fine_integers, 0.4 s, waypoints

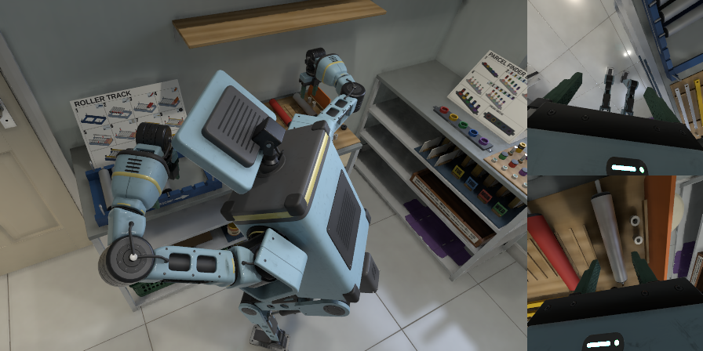R 165 -800 861, 0 0 -100, -71 -71 0, 56. L 413 129 1066, 0 0 -100, 0 -100 0, 110. Base. Camera -7 665 1880, 16 -64 -75, -95 -31 7
16458,-80007,86130,29002,-11974,10,5613,41281,12868,106561,31408,22,-10,11000,0,0,0

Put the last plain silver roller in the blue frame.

16704,-80065,84340,28981,-11977,13,4913,41280,12868,106568,31409,20,-7,11000,-1,-3,-1
